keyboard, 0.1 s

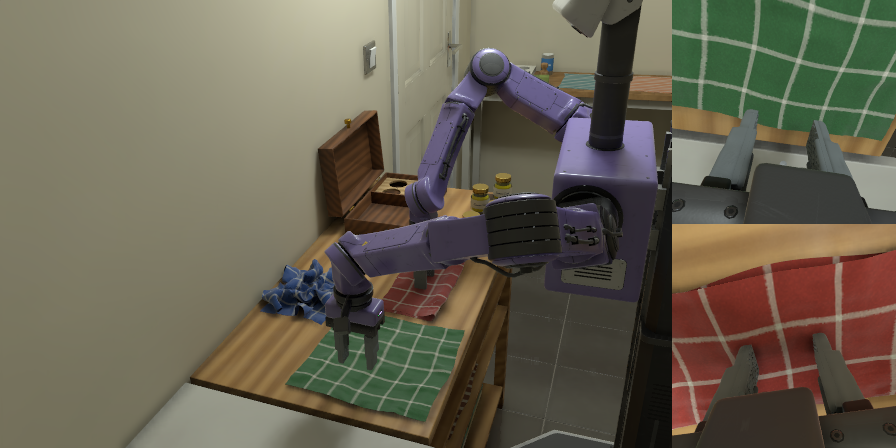R 157 823 1332, -1 100 0, 41 0 91, 51. L -10 760 965, 0 100 0, 91 0 -42, 46. Base. Camera 1642, -3 45 89, 100 7 0

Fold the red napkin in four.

R> a1 f1 s1
